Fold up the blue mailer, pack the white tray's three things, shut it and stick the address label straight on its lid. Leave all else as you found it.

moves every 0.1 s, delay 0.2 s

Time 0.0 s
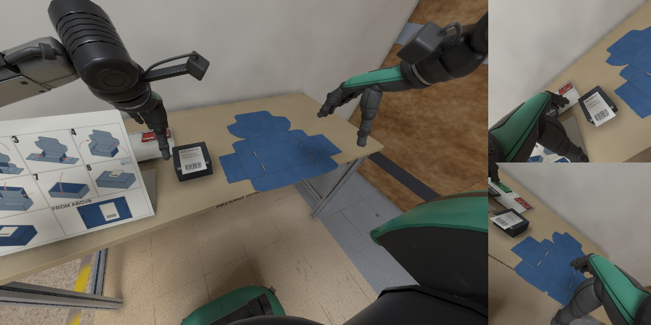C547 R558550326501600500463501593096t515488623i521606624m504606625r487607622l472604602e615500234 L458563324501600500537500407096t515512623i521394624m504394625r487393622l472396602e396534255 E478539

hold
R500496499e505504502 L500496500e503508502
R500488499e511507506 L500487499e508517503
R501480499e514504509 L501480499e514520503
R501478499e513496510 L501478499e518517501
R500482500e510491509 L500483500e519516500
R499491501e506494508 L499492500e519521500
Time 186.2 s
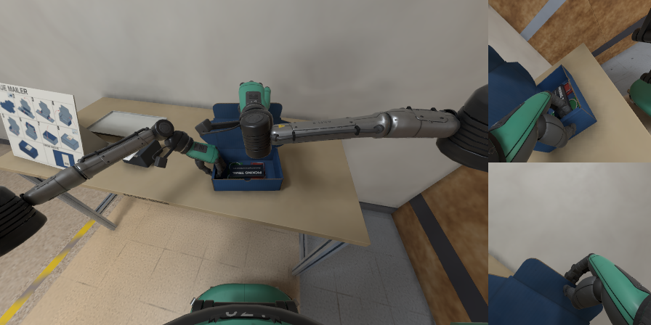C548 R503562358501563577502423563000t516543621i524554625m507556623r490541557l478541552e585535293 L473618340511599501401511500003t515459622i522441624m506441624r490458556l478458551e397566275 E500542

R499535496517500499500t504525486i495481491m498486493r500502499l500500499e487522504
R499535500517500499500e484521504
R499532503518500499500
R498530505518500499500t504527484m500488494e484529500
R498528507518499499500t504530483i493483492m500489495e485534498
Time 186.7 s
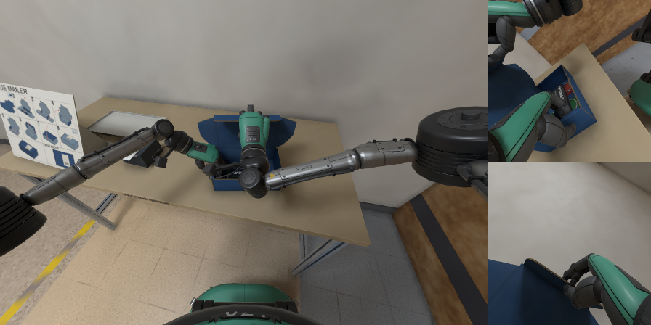C548 R503573355501535594502406535000t516542622i527555625m505555623r490543556l478542551e579546294 L473618340511599501401511500003t515459622i522441624m506441624r490457556l478458551e397566275 E500542

R498527509517499498500e486535495
R497525509516500498500e485533494
R497519507509500498500e489522495
R497514504
Rt503529484i492481492m499486493
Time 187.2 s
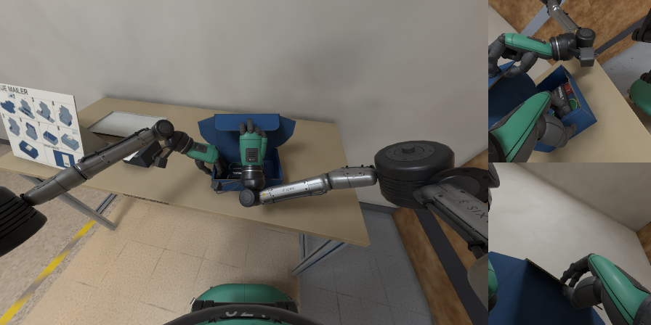C548 R503580358502503600501400503000t517541623i528555626m506557623r490543556l478542551e572560293 L473618340511599501401511500003t515459622i522441624m506441624r490457556l478458551e397566275 E500542

hold
hold
R497504498488500499500t501516493i494490496m501493497
R497497493481500499500t500501500i499500500m501500500
R497490490477499499500t500499500i501501500m501501500
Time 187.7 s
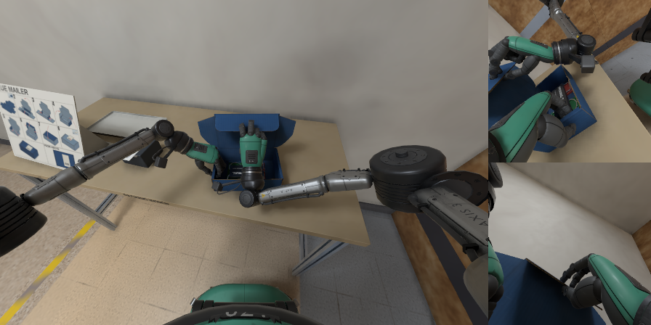C548 R503580357502506600501400506001t517540623i528555626m504557623r490543556l478542551e573560292 L473618340511599501401511500003t515459622i522441624m506441624r490457556l478458551e397566275 E500542

R498485489478499499500t500501500i501500500m501500500e521480499
R498480486480500499500t500500499i500500499m500501500
R499478482482500499500
R503479478485499500500t500493500i501507499m500506500r500499501l500499501
R508482477488499502500t499495501i499506500m501505501r500499502
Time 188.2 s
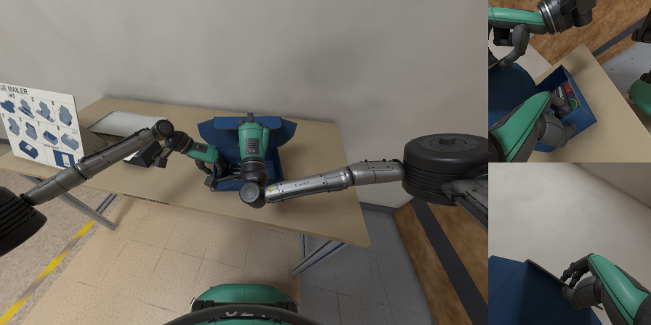C548 R503573349501539592501408539004t517539623i528558626m505558624r490543556l478542551e583552291 L473618340511599501401511500003t515459622i522441624m506441624r490457556l478458551e397566274 E500542

R518491486490498508500t499490501i498510499m501510501r500498506l501498505e526492489
R526501496490496513500t499494501i497503500m501506501r500499505l501500504e535494481 L499508500
R532507504491495516500t499490501i497506500m501510501r500499503l501499503e541496474 L499505500
R534509506491495517500t499495501i498502501m501505501r500500502l500500502e541497469 L500501500t503477489i499515494m499513494
R534510506491495517500t500493500i498505500m500506500r500500502e540496465 Lt502481491i499513495m500511495
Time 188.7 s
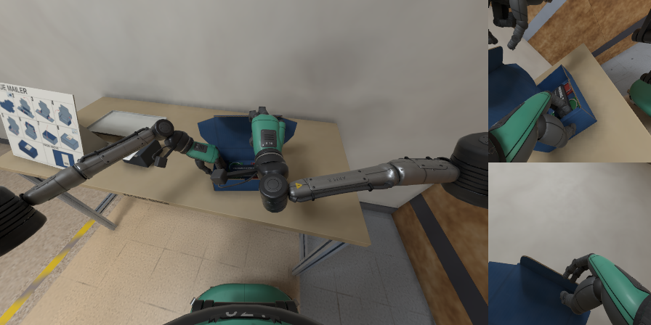C548 R512569343488554583511418555026t515528624i526568625m506570625r490541561l478540555e598548283 L473618340511599500401511500003t515459622i522441624m506441624r490457556l478458551e397566274 E500542

R534510505491495517500t500497500i499502500m500501500r500500502l500500502e537494463 Lt501486495i499509497m500507497
R534509505491495517500t500497500i499502500r500500502 L499501499t500495498i499503499m500502499
R535510505491495516500t500499500m500497500r500500502l500500502 Lt499500500i499500500m499500500
R535510506492495516500 Li499499500m500499500
R535510505492495517500t500501500i500499500m500498500r500499502l501500502 L500500500
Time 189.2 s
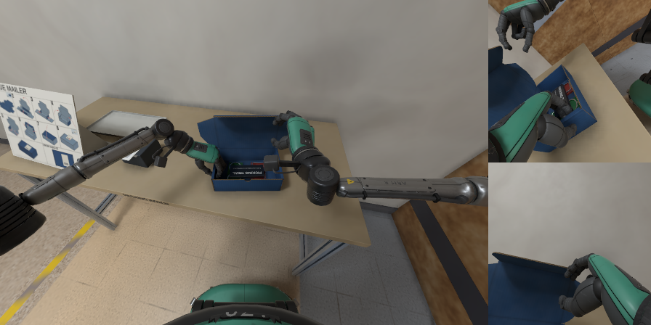C548 R528574345465559572528433569036t515521624i523572625m506573625r490541565l478540558e616545265 L473618339511599500401511499006t515461622i523440625m506440624r490457556l478458551e397566274 E500542

R534510505491495517500r500499501 L500493500t500500499i500499500m500499500
R534510505491495517500 L500485500t500502500i500498500m500498500e496491502
R534511506491495516500t500501500m500499500 L500479500t500512500i500491500m500491500r500501502l500501501
R533511506492494516500 L500477500t500509501i500495500m500495500
R530510509492494517500t500505499i500497499m500498499r500500499l500500499 L500472500t500510502i501494501m500494501r500502506l501502505
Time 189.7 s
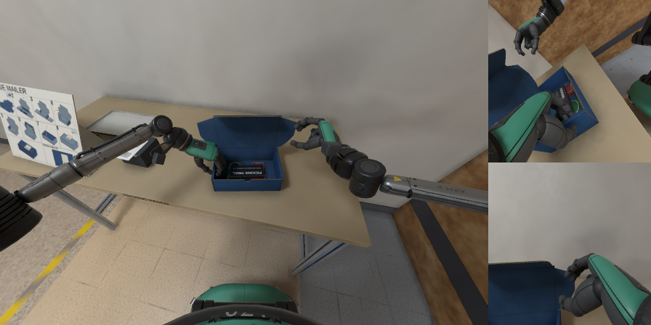C548 R544579347442555560538454580034t515522624i523571625m506571625r490540566l479539560e625542246 L473613339510599500401510499015t515465622i523435625m506435624r490457556l478459551e396563274 E500542

R525509511491495516500t500501500i500499500m500499500r499500500 L500468500i501498501m500498501r500501504l501501504
R515507511492496513500r500500501 L497477500498498498500t500504501
R509505510495497509500r500500501 L494489501497495496500r500500502l500500502
R505504509496498507500 L492498501496494496500
R506504508496499507500 L492498501496494496500r500500502l500500502
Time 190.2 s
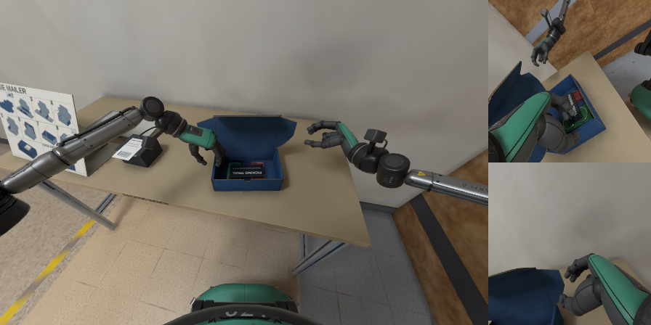C548 R554583351425545548540473588031t515524624i523570625m506570625r490540566l479539559e626543242 L472601339513599499401513496030t515475624i524430626m506430625r490459562l478460556e394560274 E500542

R506502511496498508500 L491498501496493494500r500500502l500500502
R505505519495497511500 L487497502494490492500r500500502
R503504523494496513500 L486497502493489491500r500500502
R501502516496498509500 L490498502495492494500l501500501
Lr500501501
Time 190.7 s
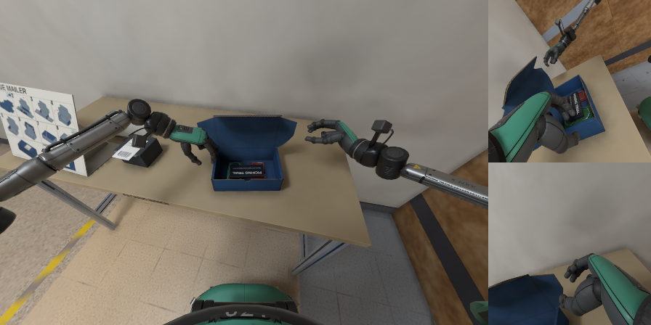C548 R556585358416536540538488592031t515524624i523570625m506570625r490540566l479539559e623553244 L467600340524597492405523480031t515476624i524430626m506430625r490459565l478460558e390560270 E500542

L500499500
R500500499500500500500
hold
hold
R499501510498499504500 L495499501498496497500
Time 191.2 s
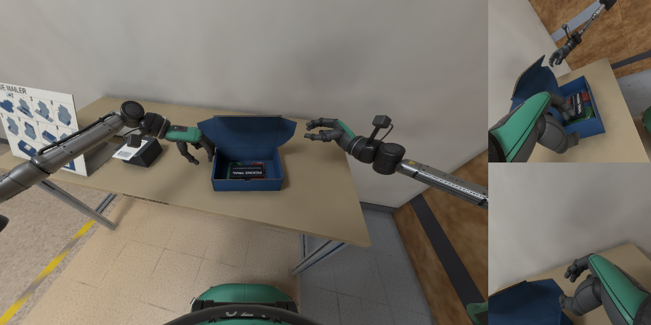C548 R556585360414534539538490592031t515524624i523570625m506570625r490540566l479539559e623554245 L466600340527596492406524477031t515476624i524430626m506430625r490460566l479460559e390560269 E500542

R497503522494497510500 L488497501494491493500
R497502522494496511500 L482496502492487490500
R498501512 L481496503491486489500
L482496503491485489500
L483495502491485489500
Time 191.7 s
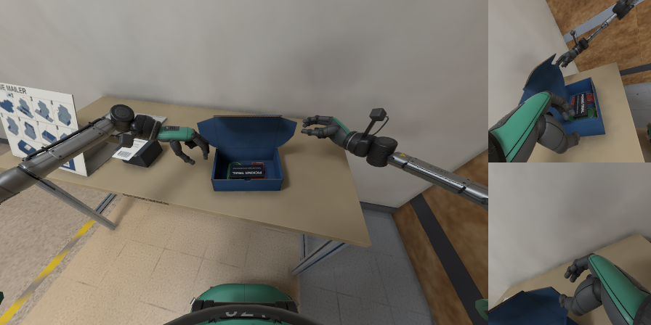C548 R555585367409526533535500594031t515524624i523570625m506570625r490540566l479539559e620558251 L461598341539591488414532460031t515476624i524430626m506430625r490460566l479460559e386561263 E500542

L484495502491486489500
L484496504492486489500e492496487
L486497505491486489500
L488496506491485489500
L489496507491485489500
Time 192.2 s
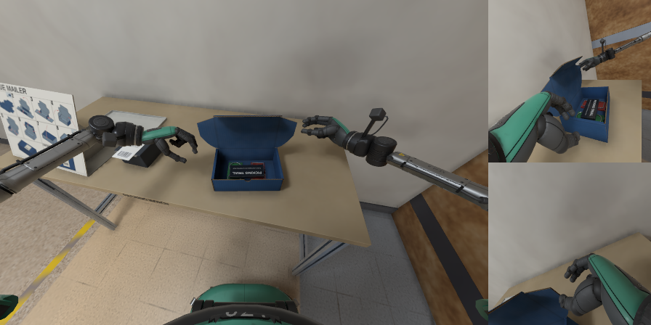C548 R555586367410526534535500594031t515524624i523570625m506570625r490540566l479539559e619558251 L453596343559580487434538435031t515476624i524430626m506430625r490460566l479460559e382560257 E500542

L490496508492486489500
L492496509492486489500
L494496510491486489500
L496496511491486489500
L497496512491485489500e500507494
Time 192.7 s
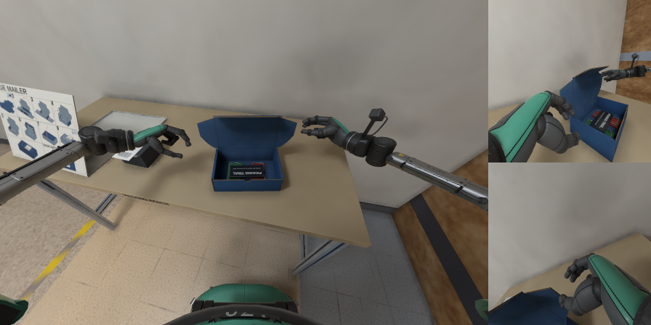C548 R555586367410526534535500594031t515524624i523570625m506570625r490540566l479539559e619558251 L449593348576565493460537416031t515476624i524430626m506430625r490460566l479460559e380560252 E500542

L498496513491485489500e502510494
L500497513491485489500e503511495
L500496514492486489500e503510497
L501497514492486489500e503509498
L502496515491485489500
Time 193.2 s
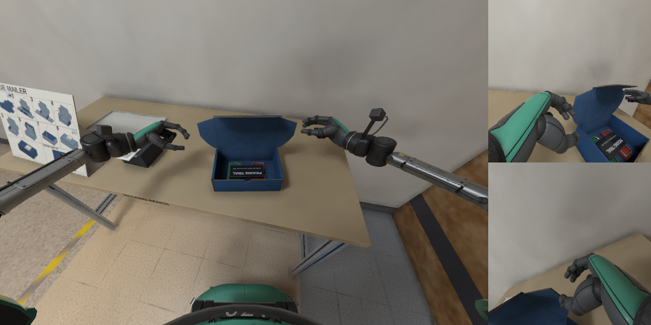C548 R555586367410526534535500594031t515524624i523570625m506570625r490540566l479539559e619558251 L449591355587549505490527404031t515476624i524430626m506430625r490460566l479460559e381564250 E500542

L502495515491485489500
L502496515491485489500
L502496515492485489500
L502496515491485489500
L502496514491486489500
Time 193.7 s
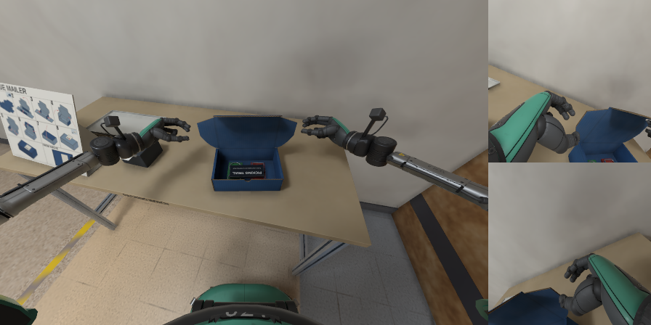C548 R555585367410526534535500594031t515524624i523570625m506570625r490540566l479539559e619558251 L450588363592533521519511402031t515476624i524430626m506430625r490460566l479460559e381564251 E500542

L501496510494490492500
L500498504497495497500
hold
hold
hold
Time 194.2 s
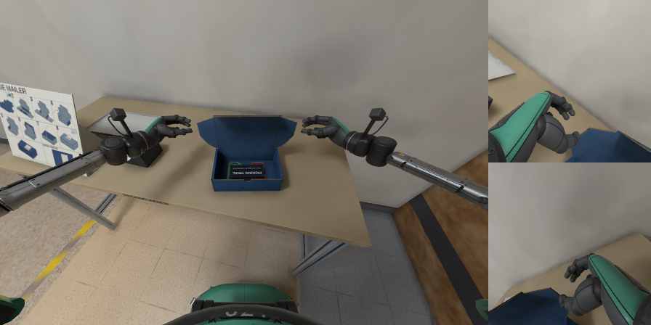C548 R555586367410526534535500594031t515524624i523570625m506570625r490540566l479539559e619558251 L450587368591526532533500406031t515476624i524430626m506430625r490460566l479460559e381560254 E500542

hold
hold
R501500499 L500500500
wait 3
R491500500t500503500i500496500m500497500 L507500497500498500500t500499500i500502500
R482500500500499500500t500507499i500497499m500497499r500500499 L514500494500497500500t501494499i500504499m500503499
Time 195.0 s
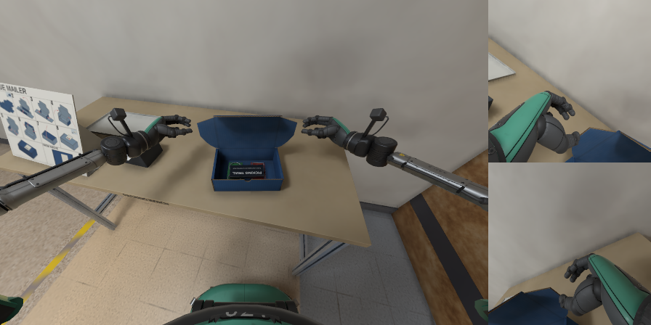C548 R555586367410526534535500594031t515524624i523570625m506570625r490540566l479539559e620558251 L450587368591526532533500406031t515476624i524430626m506430625r490460566l479460559e381560254 E500542

R477499500t500502500i500498500m500498500 L517499494t500498500i500503500m500502500
R479499500500499500500t500505500i500495500m500494500l500500501 L517500497t500496500i500505500m500504500
R485499499t500509500i500490500m500489500 L518500499i500504500m500504500
R491500499t500507498i500497499m500497499l500499500 L517500500t500497500i500506500m500504500
R496500496500505500500t502518494i499492497m500493496r500501498l500500498e500506495 L510499500t500497500i500505500m500504500
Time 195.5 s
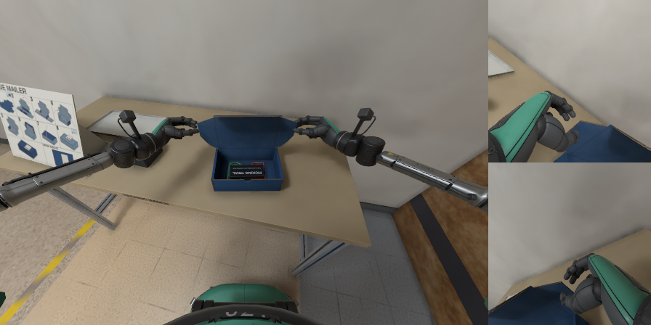C548 R546585367409526533534500594015t515532624i524562625m506562625r490540566l479539560e618557254 L458587366590526534535500407021t515471624i524436625m506434625r490460566l479460559e381555257 E500542

R497500493500510500500t500501501i500497501m500496501r500500501l501500500e500513489 L504500499500499500500t500497500i500505500m500504500
R496502489500515500500i500500502m500498502r500500501e499520484 L502500495500492500500t500497500i500506499m500504500
R495501488500517500500t499490502i501499501m500504501l500500501e495525484 L504499490500485500500t500497500i500506500m500504500
R495499488500518500500i500494500e492528485 L504500487500481500500t500496500i500505500m500504500e499497500
R495500488500518500500e488530487 L506501487500480500500t500496500i499500500m500504500
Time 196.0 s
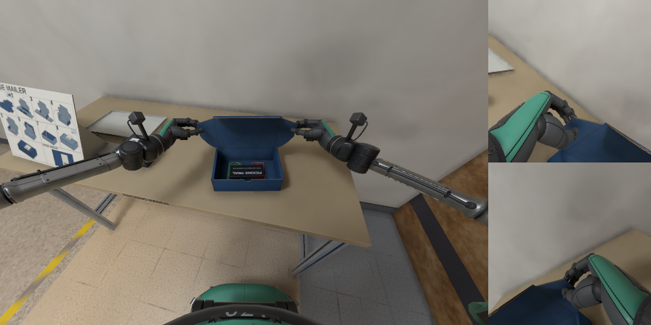C548 R544586364416526548550500587008t515535624i524558626m506559625r490540566l479539560e618564249 L461587364586526543545500411009t515467624i524445625m506441625r490460566l479460559e381552259 E500542

R492501488501518500500t500498500e484533490 L508502487500480500500t500496500m500504500
R490499488501518500500t501515496i498494497m500493498r500500499l501500499e480534492 L509500487500480500500t500499500i500500499m501500500
R489500488500517501500t503529489i497489494m499486494r500500497l501500497e477533495 L511501486500481500500t501486495i499509497m500507496r500500499l500500499
R487499488500516501500t505535483i496484491m499483492e475530499 L515501486500482499500t503474488i497516494m499515492r500500497l500500497
R485499490501516500500t505530485i497484492m499488494r500500497l501500497e472528503 L518500487500483499500t505468482i495519491m498519489
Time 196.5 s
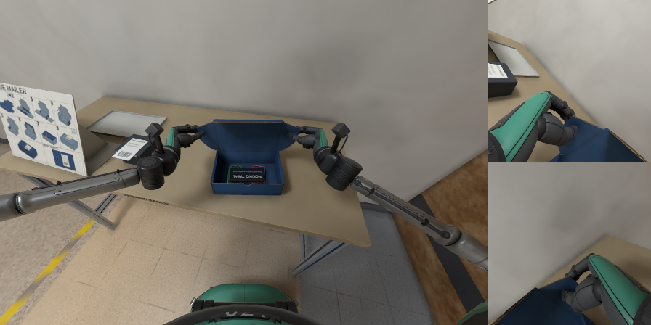C548 R542586358435527571573500568001t515538623i523552624m506556623r490540565l479539558e610579244 L463587359566526570572500431002t515461624i524446625m507442625r490460566l479460559e383556262 E500542

R482499491501516500500t504527486m499487493r500500497e468528507 L520500489500483499500t505470484r500500497l501500498
R479499493501516500500t504526487i493483491r500500497l500500498e464528510 L522500492501483500500i494519491r500500497l501499498
R478499494501516500500t505525487i496480490r500500497l500500498e460526512 L524500495501483500500m498514492l501499498e537529524
R477499497501516500500m498487493r500500497l500500498e457523514 L524499497500483500500t504469483m498511494r500500497l500500498e542533520
R478499499501515500500 L523500499500484499500l500500498e543532515
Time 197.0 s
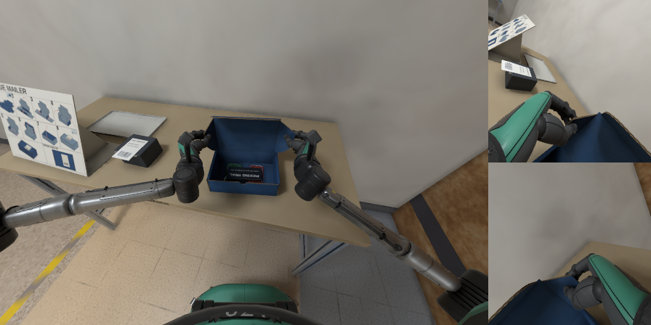C548 R536586354457527586590500544000t515542622i524553625m507555623r490540560l479539555e595592247 L470587354542526587590501456000t516460623i525447625m505448622r490460561l479460555e396566272 E500542

R483499500501509500500t504525487m498489494r500501498l500501498 L516501499500490499500i494520490m501510495r500499497l500500498e530522509
L510500500e514510503
Rt503528486m499491496 Lt502468483l500499498
Rr499501499l500501499 L505501500r499499499
hold
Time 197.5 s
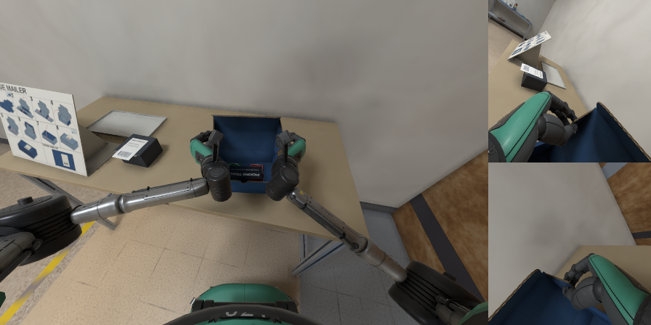C548 R532587354471526592595500530000t516540623i523553625m507553622r490541557l479540552e584597251 L475587354527526593596500472000t516460623i524447625m503448622r491459557l479459552e408575276 E500542

Rt501515494i498490496m499496498 Lt501483493i498511496m501506498
Rt500500499i500499500m499500500r501499501l500499501 Lt500499500i500501500m500501500r501501501l500501501
Rt500499500i500501500m500501500 Lt500501500i500499500m500499500
Rt500499500i500501500m500502500 Li499499500m500498500
Rt500499500i499501500m500502500 Lt500501499i499499499m500497499
Rt500498500i499502500m500503500 Lt500502499i499499499
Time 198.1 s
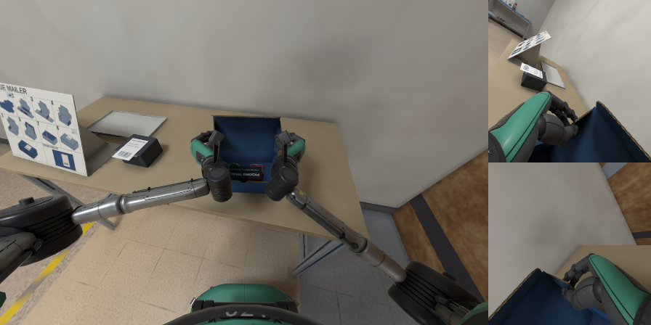C548 R531587354470526592595500531002t516538623i524555625m507554622r491540558l478540552e583597251 L476587354528526593596500471002t517463624i524444626m503447623r491459558l478460552e408575276 E500542

Rt499493500i500509499m500509501r500500502l501500502 Lt499508500i500490499m500490501r500501502l500500502
R498499501t499493501i500509499m500512502r499501504l501498503 Li500491499m501490502l500501504
Rt499494501i500508499m499511503r499500504l501499505 Lt499505501i500493499m502490503r499499505l500501503
Rm499508502r500499503 Li500497499m502494502r499499504l501502503
R502500497500496500500t500496500i500503499m499507501r500499503l500500503 L498501497500504500500t500503500i499496499m502493501r499500503l501501503
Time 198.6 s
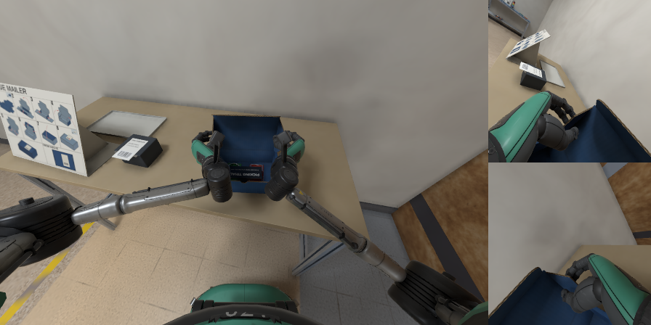C548 R531586354470526592595500531020t515532624i524566625m507567624r490541561l479539555e583597251 L476588354529526592595500470020t516470624i524434625m504435624r491460560l478460555e408575276 E500542

R506502490500489500500t500497500m500501500r500500502 L494503490500511500500t500503500m503494500r500500502e477499481
R510504485500483500500t500495501i500503500r500500502l500500502 L491504485500517500500t500505500i500497500m502495500r500500502e464495471
R512504483500481501500m501496500r500500502 L489503483501519500500m500500499r500500502l500499501
R518504489500480501500t500495500m500499500 L484502489501520500500t500505501i500497501m499501500
R527503499500480500500i500500501e546465478 L474503498500520500500t500503500i500498501m499502500l500500501
